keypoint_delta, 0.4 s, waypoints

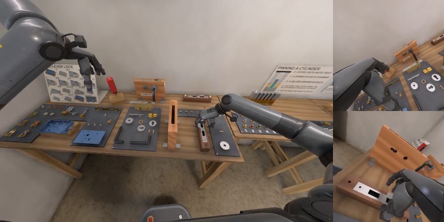R 226 548 414, 0 100 -5, -98 2 20, 36, tips 17 13 118, 27 85 123, 6 46 95, -13 40 66. L -284 224 402, 0 100 0, 7 0 -100, 96, tips 17 13 122, 29 -106 123, 6 -107 125, -18 -107 121. Base. Camera 613, 0 71 70, 100 0 0

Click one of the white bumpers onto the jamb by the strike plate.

R500499499559499488441501512t500475504i502521501m500559529r500501499 L500500500 B500500500
